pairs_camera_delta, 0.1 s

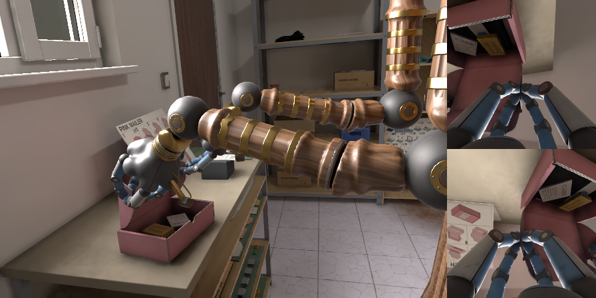R -127 49 1014, -68 68 29, -60 -27 -76, 5, tips 0 -12 178, 12 0 178, 2 13 178, -11 0 178. L -220 109 803, -56 59 59, 0 70 -71, 4, tips 0 10 178, 11 -2 179, 0 -13 178, -12 0 179. Base. Camera 454, -8 -96 -25

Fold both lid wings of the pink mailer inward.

R: position x=+1 y=+5 z=-6 rotation rx=+0.1 ry=+8.7 rz=+4.2 grip=-5 thumb thumb_x=+0 thumb_y=+11 thumb_z=-6 index index_x=-15 index_y=-2 index_z=-9 middle middle_x=-8 middle_y=-16 middle_z=-10 ring ring_x=+16 ring_y=+1 ring_z=-10 | L: position x=+6 y=+0 z=+5 rotation rx=+1.3 ry=-7.7 rz=-0.9 grip=-4 thumb thumb_x=-3 thumb_y=-14 thumb_z=-9 index index_x=-21 index_y=+9 index_z=-14 middle middle_x=-5 middle_y=+14 middle_z=-9 ring ring_x=+15 ring_y=-4 ring_z=-9 | base forward=+0 left=+0 turn_left=+0.0
